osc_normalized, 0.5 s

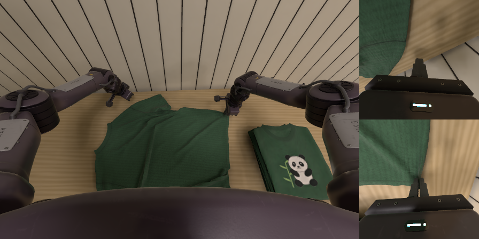R 613 -268 26, 17 0 -98, 98 0 17, 4. L 708 300 59, 45 0 -90, 48 84 24, 0. Base. Head 0 58. Camera 127 0 734, 53 0 -85, 0 -100 0

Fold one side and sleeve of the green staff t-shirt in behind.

[0.041, -0.003, -0.001, 0.000, -0.007, -0.001, 0.45, -0.059, 0.002, 0.063, 0.027, 0.093, -0.058, 0.56, 0.000, 0.000, 0.000, 0.000, 0.000]
